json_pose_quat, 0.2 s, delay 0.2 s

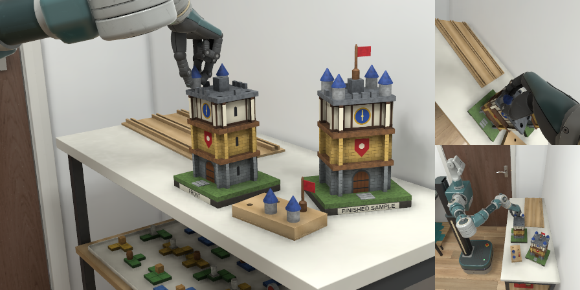R 520 -135 216, 2 1 -100, 94 33 2, 14, tips 14 31 124, 24 59 125, 6 61 125, -11 43 56, -22 42 51. Base. Camera -111 -1160 438, 53 80 -28, 83 -56 -4
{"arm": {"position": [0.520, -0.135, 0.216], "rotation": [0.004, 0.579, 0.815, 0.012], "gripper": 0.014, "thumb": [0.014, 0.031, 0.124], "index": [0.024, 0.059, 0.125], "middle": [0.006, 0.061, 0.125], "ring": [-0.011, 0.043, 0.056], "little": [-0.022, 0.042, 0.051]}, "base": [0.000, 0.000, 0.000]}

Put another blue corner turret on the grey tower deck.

{"arm": {"position": [0.520, -0.136, 0.209], "rotation": [0.003, 0.580, 0.815, 0.011], "gripper": 0.000, "thumb": [0.014, 0.041, 0.121], "index": [0.023, 0.054, 0.123], "middle": [0.006, 0.055, 0.123], "little": [-0.021, 0.041, 0.052]}}
